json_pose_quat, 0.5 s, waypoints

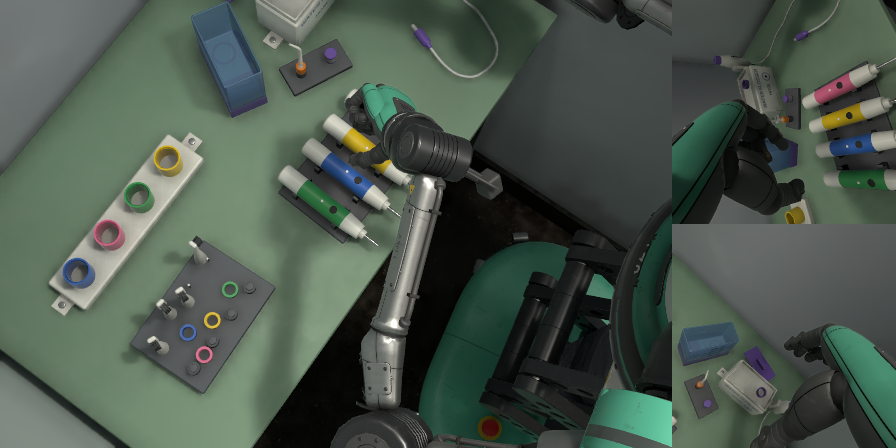R 574 -223 349, 0 0 -100, 100 0 0, 96, tips 15 -12 123, 21 106 124, 4 106 125, -13 107 122, -28 104 102. L 473 -47 173, 45 29 -84, -22 95 20, 22, tips 15 -21 124, 15 -72 125, 6 -43 74, -10 -40 66, -21 -39 59. Base. Camera 344 348 1309, 9 -24 -97, -91 -42 2
{"right": {"position": [0.574, -0.223, 0.349], "rotation": [0.001, -0.707, -0.707, 0.001], "gripper": 0.096, "thumb": [0.015, -0.012, 0.123], "index": [0.021, 0.106, 0.124], "middle": [0.004, 0.106, 0.125], "ring": [-0.013, 0.107, 0.122], "little": [-0.028, 0.104, 0.102]}, "left": {"position": [0.473, -0.047, 0.173], "rotation": [0.249, -0.084, 0.956, 0.128], "gripper": 0.022, "thumb": [0.015, -0.021, 0.124], "index": [0.015, -0.072, 0.125], "middle": [0.006, -0.043, 0.074], "ring": [-0.010, -0.040, 0.066], "little": [-0.021, -0.039, 0.059]}, "base": [0.000, 0.000, 0.000]}

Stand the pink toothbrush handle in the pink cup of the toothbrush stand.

{"left": {"position": [0.453, -0.156, 0.063], "rotation": [0.314, 0.178, 0.919, 0.161], "middle": [0.006, -0.043, 0.075]}}
